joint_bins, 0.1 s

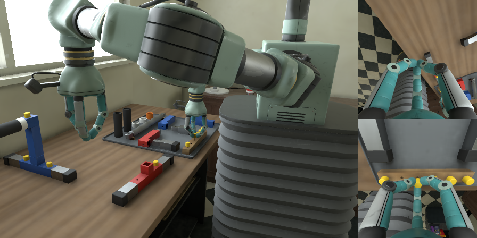R joints 85 46 -103 136 -134 97 10, 340 -185 858, 0 0 -100, -62 -79 0, 10, tips 0 -12 145, 12 7 145, -11 7 146. L joints 118 62 -107 98 -116 118 -13, 467 391 1061, 0 -1 -100, 99 -14 0, 0, tips 0 6 146, 7 -5 146, -7 -5 147. Torso joints 352. Base. Camera 132 866 1280, 24 -92 -32, -96 -26 2

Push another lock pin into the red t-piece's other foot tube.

134 124 133 127 136 132 126 57 128 128 128 127 127 128 128 128 128 128 128 128 128 128 128 128 0 128 128 128 128 128 128 128 128 128 128 128 128 128
